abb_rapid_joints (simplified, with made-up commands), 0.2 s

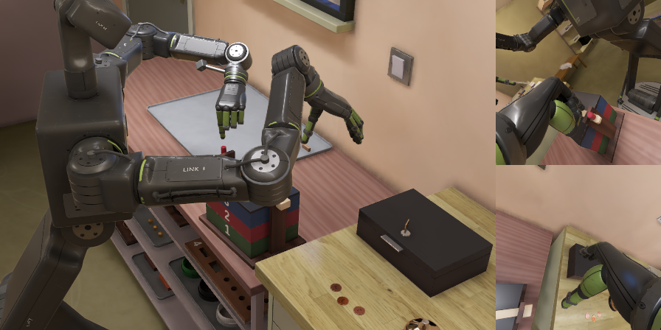R joints 93 18 -71 88 -122 96 -117, 560 -29 366, 0 0 -100, 100 0 0, 96, tips 15 -12 123, 21 106 124, 4 106 125, -13 107 122, -28 104 102. L joints 80 71 -83 104 139 -80 -84, 354 235 246, -10 -26 -96, 33 90 -27, 0, tips 21 -44 80, 18 -47 124, 6 -44 74, -10 -40 66, -22 -39 60. Torso joints 455. Base. Camera 123 -1262 1108, 16 83 -54, 98 -19 0
T_ROB_R: MoveAbsJ [93.5,17.9,-70.5,88.4,-122.1,95.9,-116.8], v10, fine, tool0;
T_ROB_R: g_MoveTo 96.0;
T_ROB_R: Set_thumb [14.9,-12.1,123.1];
T_ROB_R: Set_index [21.1,105.7,124.2];
T_ROB_R: Set_middle [4.0,106.3,125.3];
T_ROB_R: Set_ring [-12.5,106.7,121.6];
T_ROB_R: Set_little [-28.1,104.4,102.2];
T_ROB_L: MoveAbsJ [79.9,71.0,-82.5,103.5,138.7,-79.5,-83.6], v10, fine, tool0;
T_ROB_L: g_MoveTo 0.0;
T_ROB_L: Set_thumb [21.1,-44.3,80.1];
T_ROB_L: Set_index [17.6,-46.7,124.2];
T_ROB_L: Set_middle [5.7,-43.5,74.5];
T_ROB_L: Set_ring [-10.2,-40.4,66.1];
T_ROB_L: Set_little [-22.4,-38.7,59.7];
Set_torso [455.2];
Set_base [0.0,0.0,0.0];

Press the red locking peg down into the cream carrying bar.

T_ROB_R: MoveAbsJ [93.5,17.9,-70.5,88.4,-122.2,95.9,-116.7], v10, fine, tool0;
T_ROB_R: Set_thumb [14.9,-12.0,123.1];
T_ROB_L: MoveAbsJ [79.3,73.2,-82.3,105.5,138.4,-75.9,-81.3], v50, fine, tool0;
T_ROB_L: Set_thumb [21.1,-44.0,80.6];
T_ROB_L: Set_index [17.6,-47.7,124.1];
T_ROB_L: Set_middle [5.7,-43.5,74.4];
T_ROB_L: Set_ring [-10.4,-40.6,66.2];
T_ROB_L: Set_little [-21.9,-38.6,60.3];
